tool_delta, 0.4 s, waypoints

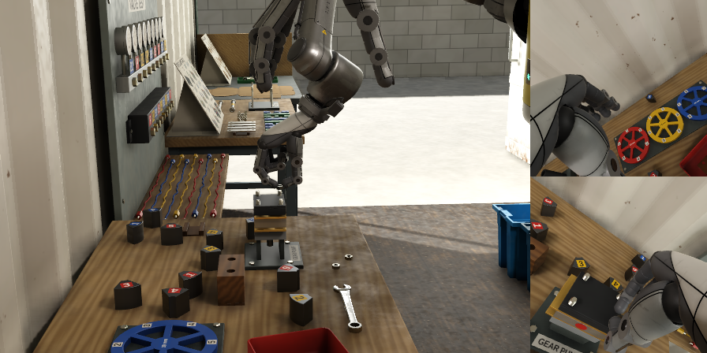R 23 362 1320, 0 100 0, -100 0 6, 0, tips 18 41 123, 19 63 124, 7 48 71, -11 45 63. L 59 83 729, 0 100 0, 100 0 2, 104, tips 9 10 133, 25 -112 135, 6 -113 135, -11 -113 131. Base. Camera 1349, 0 25 97, 100 2 0

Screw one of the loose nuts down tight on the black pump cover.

R500500505500500500500t500505498i501495498m500500499r500500500 L501500500500500500500 B500500500
